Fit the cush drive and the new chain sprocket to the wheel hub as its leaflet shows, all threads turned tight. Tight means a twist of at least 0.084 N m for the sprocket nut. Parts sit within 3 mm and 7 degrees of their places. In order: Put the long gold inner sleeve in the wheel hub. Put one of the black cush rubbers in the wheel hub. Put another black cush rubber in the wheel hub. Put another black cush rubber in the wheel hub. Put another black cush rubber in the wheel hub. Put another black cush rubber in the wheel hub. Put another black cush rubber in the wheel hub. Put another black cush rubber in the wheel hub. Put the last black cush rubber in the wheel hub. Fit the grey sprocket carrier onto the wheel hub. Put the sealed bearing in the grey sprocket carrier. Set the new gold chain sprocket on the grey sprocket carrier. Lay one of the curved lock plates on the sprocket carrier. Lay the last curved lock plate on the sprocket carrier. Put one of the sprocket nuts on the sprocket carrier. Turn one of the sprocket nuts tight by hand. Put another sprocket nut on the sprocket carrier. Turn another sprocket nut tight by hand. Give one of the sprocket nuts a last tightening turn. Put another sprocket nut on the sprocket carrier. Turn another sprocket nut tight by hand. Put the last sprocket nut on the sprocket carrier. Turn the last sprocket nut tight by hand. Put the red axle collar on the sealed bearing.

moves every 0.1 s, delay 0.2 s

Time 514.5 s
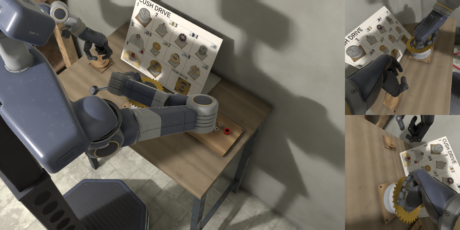C557 R455789463519598503489499599007t518531606i518563608m507543574r490540566l479539559e515726395 L423777496504597474400501490007t518469606i518438608m506457574r490460566l479461560e320712496

R485499515
R471499506
R476499490t502501499
R487498479
R511498483t507503497
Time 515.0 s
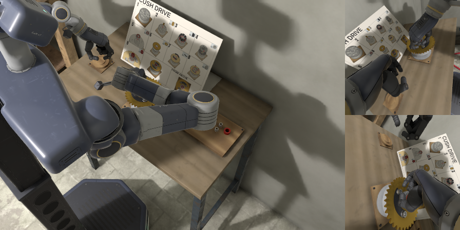C557 R458790469521598502491500600009t511529608i518563608m507543574r490540566l479539559e514725399 L424777496503597474400500490007t518469606i518438608m506457574r490460566l479461560e321712496

R527500492t501501499e512488476
R523501507
R510502517
R485500516t499500501
R471499506
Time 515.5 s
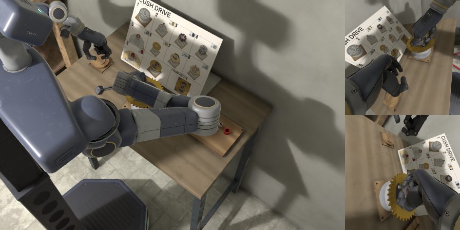C557 R460790465520598502490500599007t518532606i518564608m507543574r490540566l479539559e517723392 L422777496504597474401501490007t518469606i518438608m506457574r490460566l479461560e320712496

R475498490e493506511
R487499478e502500494
R510500482t509503498
R527500492t502501499
R523500508
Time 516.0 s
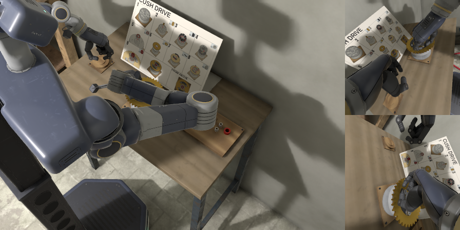C557 R454790465520598503489499599007t516531607i518563608m507543574r490540566l479539559e514725398 L424777496503597474400501490007t518469606i518438608m506457574r490460566l479461560e320712496

R516501519
R487500515
R472499506t500499500e486506528
R477498493
R487498485t507502499
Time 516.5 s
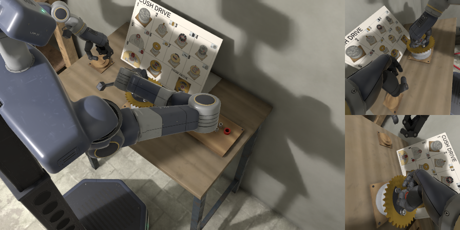C557 R459790468520598502490500600007t516531607i518563608m507543574r490540566l479539559e515724397 L424777496503597474400500490007t518469606i518438608m506457574r490460566l479461560e321712496

R494499489t508503498
Rt502501499
hold
Rt499500500
hold
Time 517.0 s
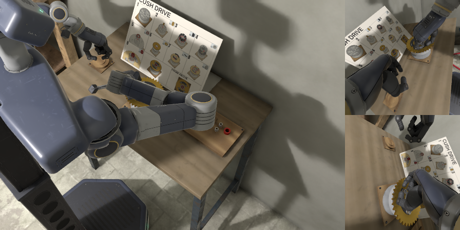C557 R454790465520598503490499599006t519532606i518563608m507543574r490540566l479539559e514725398 L423777496504597474401501490007t518469606i518438608m506457574r490460566l479461560e320712496

hold
R499499497
hold
hold
hold
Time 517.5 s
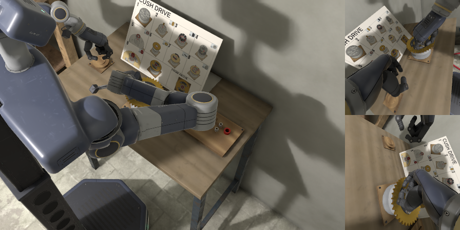C557 R454790465520598502490500599006t518532606i518563608m507543574r490540566l479539559e514725398 L423777496503597474400501490007t518469606i518438608m506457574r490460566l479461560e320712496

hold
hold
R497500496
R498500493
R513500492
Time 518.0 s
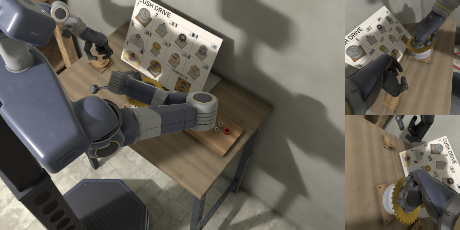C557 R455790465520598502490500599006t518532606i518563608m507543574r490540566l479539559e514725398 L423777496503597474400501490007t518469606i518438608m506457574r490460566l479461560e320712496

R527500495
R524500507e506488491
R519500519
R503500519i499500501
R476500508
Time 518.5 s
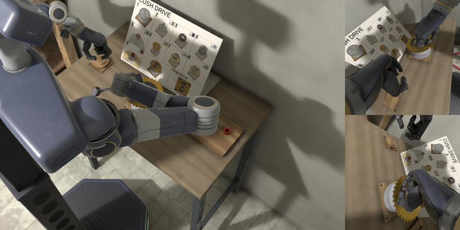C557 R456790464519598503487500599006t518532606i519563607m507543574r490540566l479539559e516723394 L422776496504597474401501490007t518469606i518438608m506457574r490460566l479461560e320712496

R477499493
R486499482
R509499483t505502498e510494480
R526500491t501500500
R524500506
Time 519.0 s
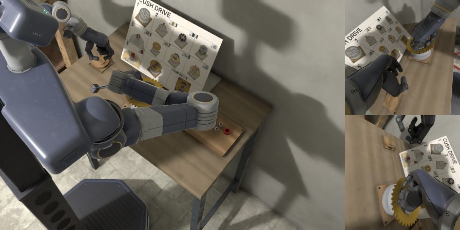C557 R454790465520598503490499599007t517531607i518563608m507543574r490540566l479539559e514725398 L424777496503597474400501490007t518469606i518438608m506457574r490460566l479461560e321712496

R517501518
R488500516
R471499507e485507529
R475499492
R486499480
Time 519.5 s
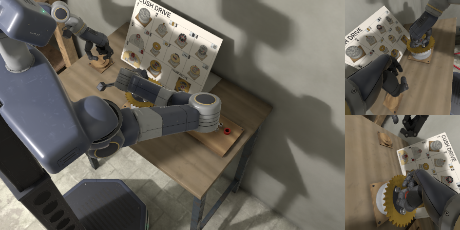C557 R460790468520598502490500600008t517531607i518563608m507543574r490540566l479539559e515723397 L424777496503597474400500490007t518469606i518438608m506457574r490460566l479461560e321712496

R510500483t506503498
R527500491t501501499
R524500506e506489490
R515501517
R487500516
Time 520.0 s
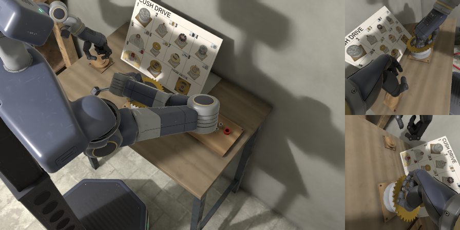C557 R456789463519598503488499599008t519532606i519566608m507543574r490540566l479539559e516723393 L422777496504597474401501490007t518469606i518438608m506457574r490460566l479461560e320712496

R470499507
R475499492t501501500
R486499479e501501496
R508499481t508503498
R527499491t502501500
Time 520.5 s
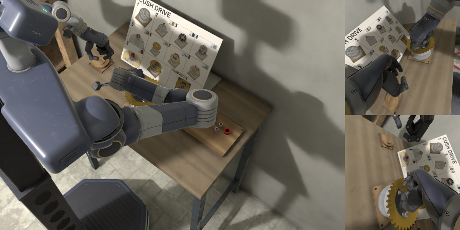C557 R456790467520598502490500600009t511529608i518563608m507543574r490540566l479539559e514724399 L424777496503597474400501490007t518469606i518438608m506457574r490460566l479461560e321712496

R524500506
R517501518
R488501516
R471500507e485507529
R475498492
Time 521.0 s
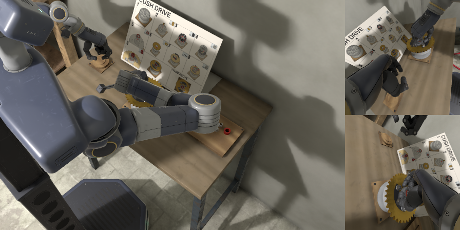C557 R461790467520598502490500599007t518532607i518563608m507543574r490540566l479539559e516722394 L423777496503597474400501490007t518469606i518438608m506457574r490460566l479461560e321712496

R486498480t507502498
R510500482t507503497
R527500490t501501499
R524500505e506489490
R514502517
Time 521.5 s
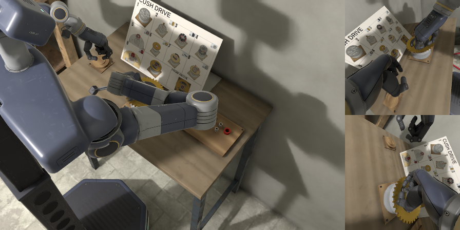C557 R455790463520598503489499599007t518531606i518563608m507543574r490540566l479539559e515723396 L423777496504597474400501490007t518469606i518438608m506457574r490460566l479461560e320712496

R486500516
R471499508
R475498492
R486499479e501501496
R507499481t509502498
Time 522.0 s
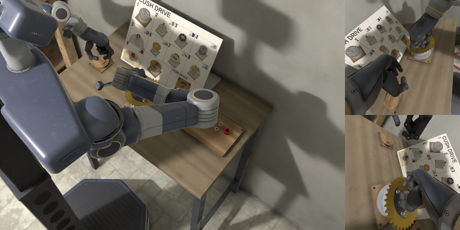C557 R458790469521598502491500600008t511530607i518563608m507543574r490540566l479539559e514723400 L424777496503597474400500490007t518469606i518438608m506457574r490460566l479461560e321712496

R527500491t502500500
R524500506
R518501519t499500500
R489501516t499500500
R472499507e486507528
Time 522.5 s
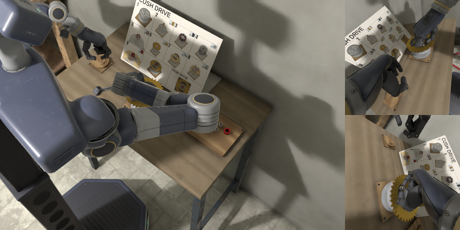C557 R459790464521598503489500599008t519531606i518564608m507543574r490540566l479539559e517721393 L422777496504597474401501490007t518469606i518438608m506457574r490460566l479461560e320712496

R477498494e493502514
R487499484e502501496
R494500486500494501500t509502498
R503499495500489499500t505502499
R507500499500487500500t501501500
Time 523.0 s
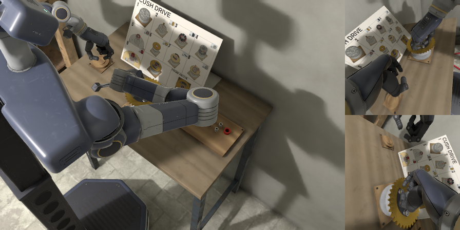C557 R455790466520598502489500599008t514530607i518563608m507543574r490540566l479539559e514722399 L424777496503597474400501490007t518469606i518438608m506457574r490460566l479461560e321712496

R509501500500488500500
R506500499500492500500t499499500
hold
hold
hold
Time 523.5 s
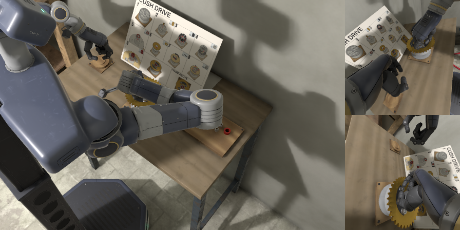C557 R458790465520598506470500595006t518532606i518563608m507543574r490540566l479539559e518717394 L423777496503597474400501490007t518469606i518438608m506457574r490460566l479461560e320712496

hold
R500500499
R500501500
hold
hold
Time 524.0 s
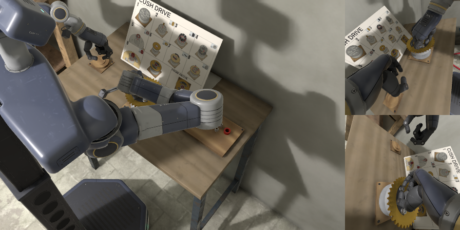C557 R457790465520598506470500595007t518531606i518563608m507543574r490540566l479539559e518717394 L423777496503597474400501490007t518469606i518438608m506457574r490460566l479461560e320712496

hold
Rt500505500i500495500
R500500499
R500500499500499500500i501495500
R500500499t500501500i500500499
R500500499500499500500t500504497i501493496m500500499r500501499l500500499
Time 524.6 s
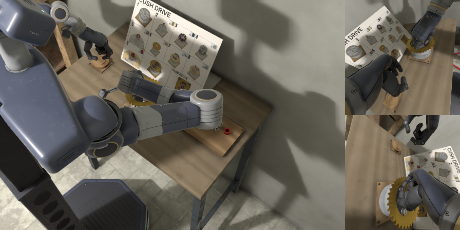C557 R457790466519598506470500595003t518534606i518560608m507543574r490540566l479539559e517717394 L423777496503597474400501490007t518469606i518438608m506457574r490460566l479461560e320712496

R499500499500500500500t502512493i503486492m500500497r500500497l500500497
R500500499501507500500t502517489i504482488
R499499498501514500500i503482489m500500497r500500497e496512506
R499500498500517500500t502518489i502481488m500500497r500500497l501501498
R500500498500518500500m500500497l501501498
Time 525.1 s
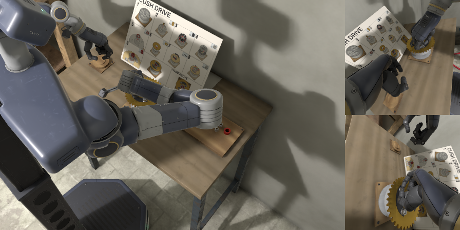C557 R457790466520598506473500596001t518535606i520558608m507543571r490540564l479539557e517718394 L423777496503597474400501490007t518469606i518438608m506457574r490460566l479461560e320712496

R500500498500518500500m500500497r500500497l501501498
R500500498500518500500m500500497l500500498
R500500498500518500500m500500497r500501497l500500498
R500500498499518500500e489510515
R500500498499518500500m500501497r500501498l500501498
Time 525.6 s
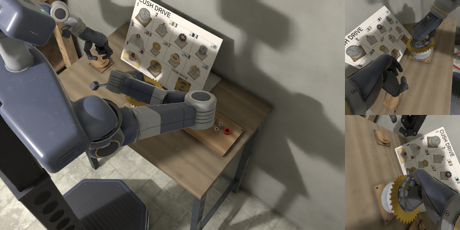C557 R457790466520598500505499600001t517535606i519559608m507544567r490540560l479540554e513726400 L423777496503597474400501490007t518469606i518438608m506457574r490460566l479461560e320712496

R500500498500518499500
R500500497500518499500
R500500497500518500500t505519488m500501499r500501499l500501499e487509513
R500500497500518500500
R500500497500517500500
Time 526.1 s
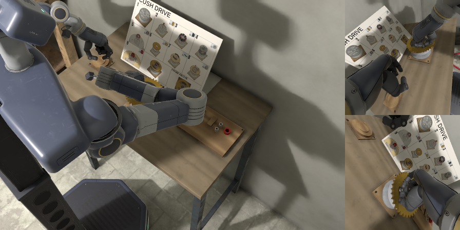C557 R457790465519598493538500593002t515535606i519559608m507545563r490541557l478541552e507733407 L423777496503597474400501490007t518469606i518438608m506457574r490460566l479461560e320712496

R500501497500511500500t507519487r499501499
hold
hold
R500499498
R500499498500500500500
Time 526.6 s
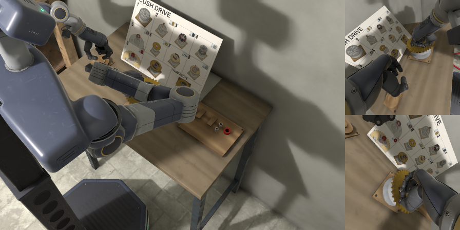C557 R457790465517598489558499582002t514535607i519559608m507545562r490542556l478542551e502736411 L423777496503597474400501490007t518469606i518438608m506457574r490460566l479461560e321712496

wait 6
Rt508519488i503482488r500501500
Rt504510495i501491495
Rt500499500i500499500r500499500
Rt499498500i500501500r500499500
Rt499496501i500503500
Ri500503500
Rt500498500
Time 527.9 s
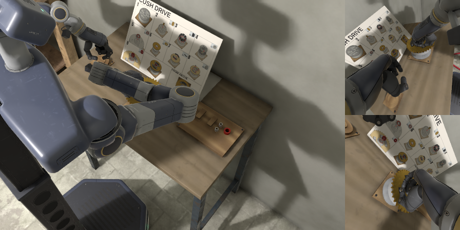C557 R457790465517598489558500582004t515534607i519559609m507545562r490542556l478542551e502736411 L423777496503597474400501490007t518469606i518438608m506457574r490460566l479461560e320712496

Rt501500499i499502499m500499505r500498502l500500502
Rt502500499i499501499m500499506r500499506l501498505
R500491499t503500499m500500506r500499505l501497505
R501479498t502500500m500500506l501498505
R508470495500503501500m500499505r500500502l500500503
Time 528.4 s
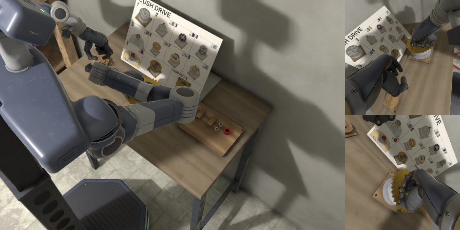C557 R457790465517598489558500582008t515531606i518563608m507544566r490540558l478542553e502736411 L423777496503597474400501490007t518469606i518438608m506457574r490460566l479461560e321712496

R519466493500508501500m500499504r500500502l500500502e511487494
R529477490500513502500r500500502l500500502e514491486 L505496494502499501500
R537496488501517503500r500500502e515501476 L511492488504496501500
R538508488501517502500r500500502e514507473 L518494482506494501500
R533511489501514502500r500500502e510507476 L523499477507493502500
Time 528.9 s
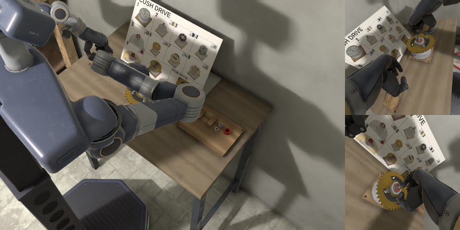C557 R464777463514598487566501575007t517531606i518563608m507543573r490540563l478540558e506731408 L424776495503597475401501489007t518469606i518438608m506457574r490460566l479461560e321710497

R528510491501512501500 L525503475507493502500
R530511491502513501500r500500501 L528505472508492502500
R536513488502515502500 L533505469510490502500
R542514486502516502500e509505468 L537504468512488502500e577557526
R544515486503515502500e508503468 L538504468512487503500e593551517
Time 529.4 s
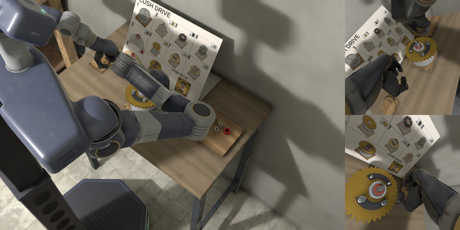C557 R482782457506599487584502554007t517531606i518563608m507543574r490540566l478540559e512735394 L436777484501599488403499478007t518469606i518438608m506457574r490460566l479461560e337707509

R544515485503514501500e505504468 L537505468511488504500e602536505
R543515485503512501500e503505469 L536506468510489505500e603522492
R543514486503511501500e502504471 L535506467510489505500e599516479
R544515485503510502500e501503471 L531507470510490505500e583512470
R546516485503509502500e499502472 L527508474508492504500e563508468
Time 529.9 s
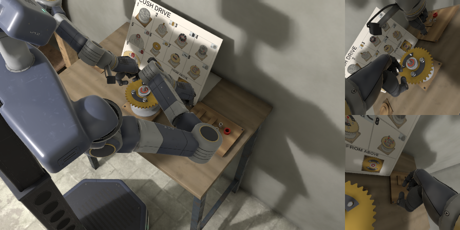C557 R505791450499600491596503529007t517531606i518563608m507544574r490540566l478540559e515738377 L456779467496600507410499457007t518469606i518438608m506457574r490460566l479461560e386730515

R547517484503508501500e498502474 L517508483505495503500
R547517485503507500500e498503478 L505507493502498501500
R542516487503506500500e497504483 L499504499
R534514490503505500500e497503489
R520511494502504500500
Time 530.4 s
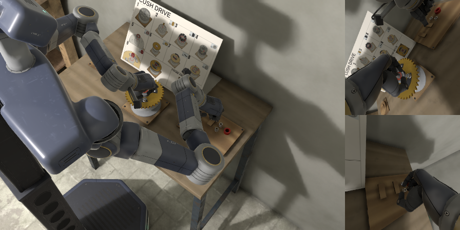C557 R531800442495600497599505513007t517531606i518563608m507544574r490540566l478540559e515740362 L468783456488598518416499446007t518469606i518438608m506457574r490460566l479461560e414734502

R507508497
R500504499
hold
hold
hold
